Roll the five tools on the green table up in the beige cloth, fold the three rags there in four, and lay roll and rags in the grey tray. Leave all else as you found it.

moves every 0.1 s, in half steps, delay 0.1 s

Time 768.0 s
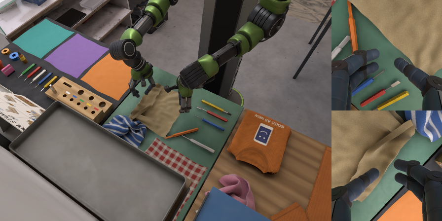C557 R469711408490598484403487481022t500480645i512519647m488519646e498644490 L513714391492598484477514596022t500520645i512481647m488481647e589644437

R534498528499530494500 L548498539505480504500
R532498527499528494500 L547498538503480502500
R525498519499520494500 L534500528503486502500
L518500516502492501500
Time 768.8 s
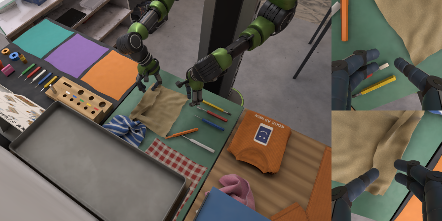C557 R475711412492599485400491499022t500480645i512519647m488519646e501645497 L521714398492599485464511593022t500520645i512481647m488481647e598645444

hold
R502500504
hold
hold
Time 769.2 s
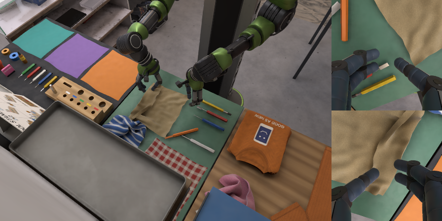C557 R475711413492599485400491499022t500480645i512519647m488519646e501645497 L521713398492599485464511593022t500520645i512481647m488481647e598645444

hold
R502504497502510504500t500496500i500504500m500504500 L483504500506492502500
R503510492506518505500t500487500i500513500m500513500 L465510496512484504500
R504514491508524506500t500484500i500516500m500516500 L451512495516478505500
R503514490508526506500t500487500 L449514494518476506500
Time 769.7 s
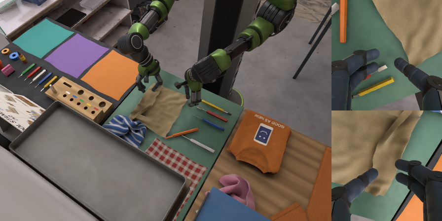C557 R475712412489599488401489505036t500473646i512526647m488526647e501645496 L518715398492599489459507591022t500520645i512481647m488481647e595645441

R503514490508526506500 L451514495518476506500
R503514490510526507500m500503500 L455514496518476506500
R504516491510524507500 L460512497518476506500
R504516491508524506500 L464514498518478506500
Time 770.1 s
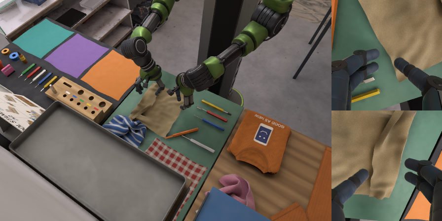C557 R475715410484599496403485520055t500463645i512535647m488535647e500645494 L509717397490599499447496584022t500520645i512481647m488481647e589644437

R503516492508526506500 L467514497518476506500
R503516492508526506500 L470514497518476506500
R502516494510526507500 L477514497518476506500
R502516497508524506500 L481516498518478506500
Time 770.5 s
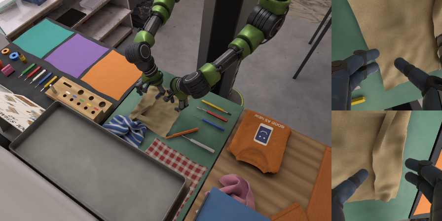C557 R475718409480598504408480533055t500463645i512536647m488535647e500645492 L503720397486599508435485575022t500520645i512481647m488481647e585643433

R502516497508526506500 L488516499518476506500
R503516500508524506500 L493516500515478506500
R503516500 L496514499509484504500
R504518501502508504500 L498514499
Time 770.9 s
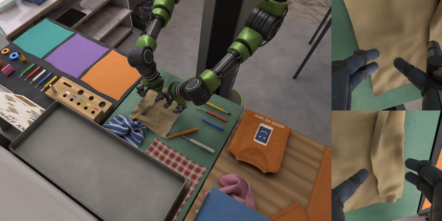C557 R475721408478597512415475546055t500464646i512536647m488535647e499644489 L501723396481597516427475563021t500519645i512481647m488481647e584643431

R503518502 L498514499t500502501
R503518502 L500514500
R503518502t500498500 L499514502
R503518502 L499514502
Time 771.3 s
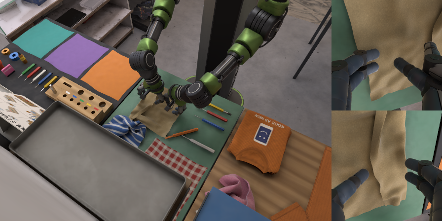C557 R475724408477596513416474548055t500464646i512536647m488535647e499644489 L501726396480597516426474562022t500520646i512481647m488481647e583643430

R503520502 L499516502t500501500
R503518502 L500514500
L500510500
R502506504
